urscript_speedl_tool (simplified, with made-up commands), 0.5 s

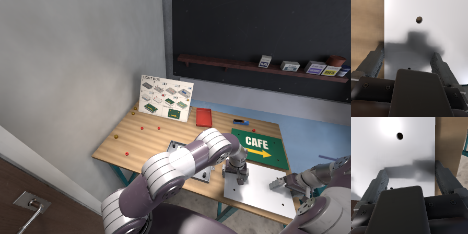R 540 762 246, -20 98 5, 93 21 -29, 94. L 318 763 317, 18 98 -6, 94 -20 -29, 94. Base. Camera 790, 0 70 72, 100 0 0

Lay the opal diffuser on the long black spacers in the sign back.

right: speedl(in_tool([0.001, -0.013, 0.004, 0.00, 0.01, 0.00]), a=5)
right: rq_move(1)
left: speedl(in_tool([-0.001, 0.013, 0.002, 0.00, 0.01, 0.00]), a=5)
left: rq_move(0)
set_base([0.000, 0.000, 0.000])
